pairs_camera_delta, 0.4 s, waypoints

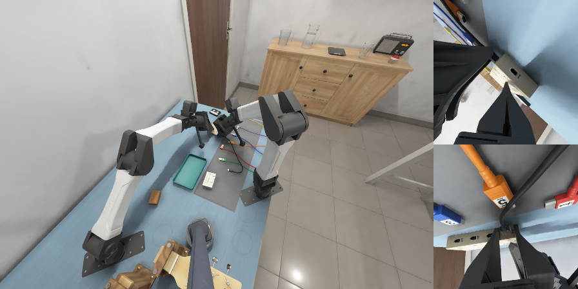R 29 -56 835, -53 20 83, -56 65 -51, 27. L -24 -88 839, 65 -9 75, -75 5 66, 0. Camera 637, 0 -62 -78

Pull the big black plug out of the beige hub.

R: rotation rx=+0.8 ry=-0.1 rz=+0.1 grip=-23 | L: position x=+0 y=+0 z=+0
